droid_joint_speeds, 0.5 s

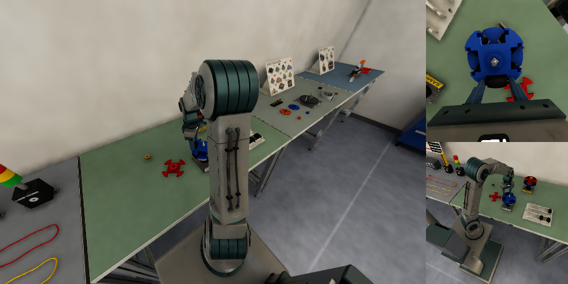R joints 36 15 20 113 -7 53 122, 473 -141 122, 1 0 -100, -71 70 -1, 54. Torso joints 467. Base. Camera -10 100 634, 58 -44 -69, -60 -80 0

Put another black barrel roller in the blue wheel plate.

[0.30, -0.05, 0.06, -0.16, 0.03, 0.22, -0.47, 0.51, -0.001, 0.000, 0.000, 0.000]
